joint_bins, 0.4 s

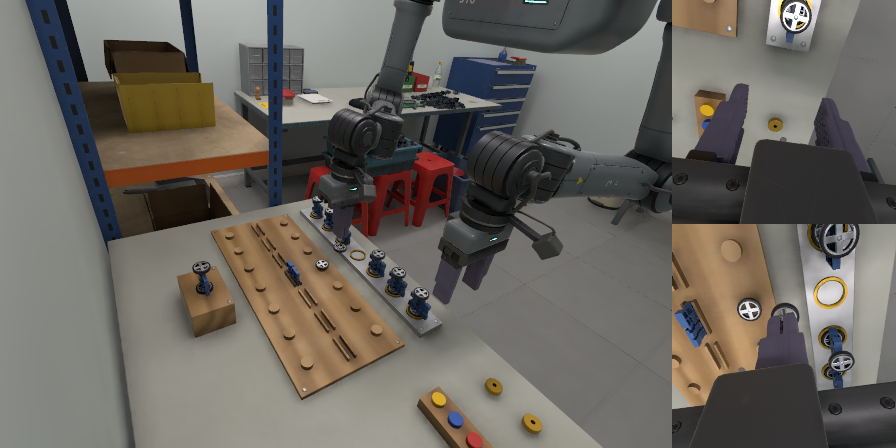R joints 3 8 -49 103 41 -101 99, 339 -44 85, 0 0 -100, -100 1 0, 1. L joints -23 8 -11 127 11 -103 -88, 288 215 121, 0 0 -100, -100 1 0, 60. Torso joints 568. Base. Camera 702 441 481, -49 -69 -53, -84 53 9

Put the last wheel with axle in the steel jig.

115 141 110 142 134 136 141 0 128 128 128 128 128 128 128 162 128 128 128 128
